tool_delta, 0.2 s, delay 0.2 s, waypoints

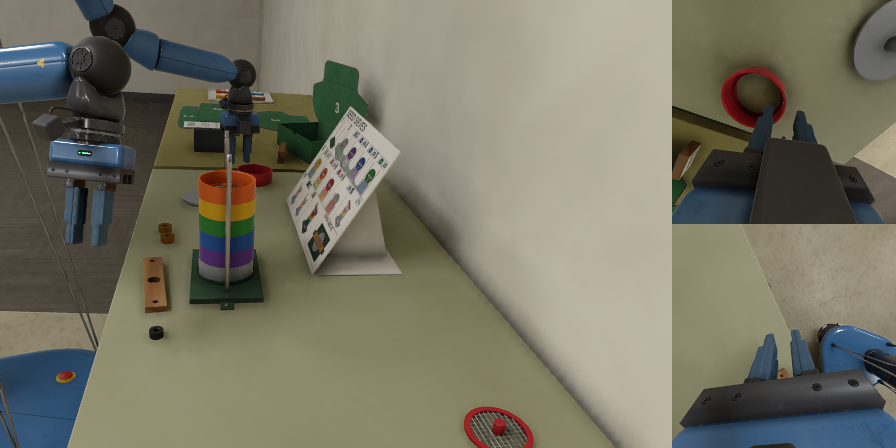R -301 328 674, -2 94 -34, -100 0 4, 22. L -225 441 1466, -1 100 0, -89 0 -45, 31. Base. Camera 513, 4 38 92, 100 -9 0

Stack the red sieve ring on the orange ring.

R500500501 L500499536501500500469 B501500500
